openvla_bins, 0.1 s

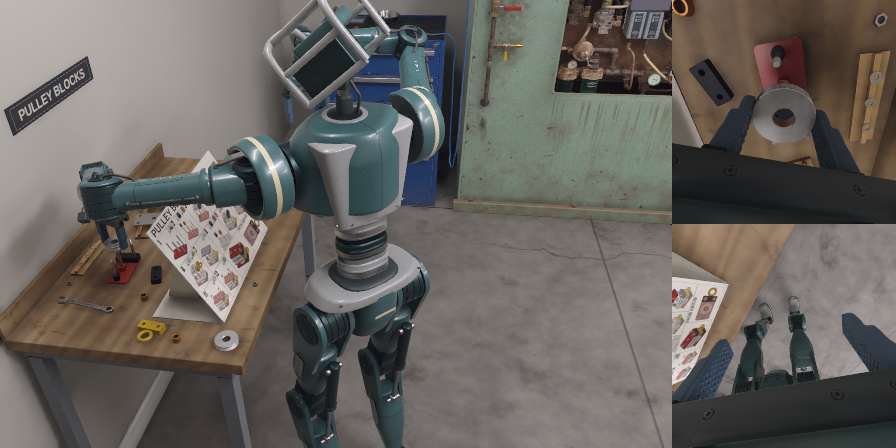R -80 -317 1721, 4 83 56, 82 -34 46, 110. L -603 49 1645, 3 83 56, -89 -23 40, 57. Base. Camera 1042, -4 -83 -56

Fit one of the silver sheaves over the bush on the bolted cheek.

128 128 128 128 128 128 255 128 135 132 128 128 128 108 128 128 128
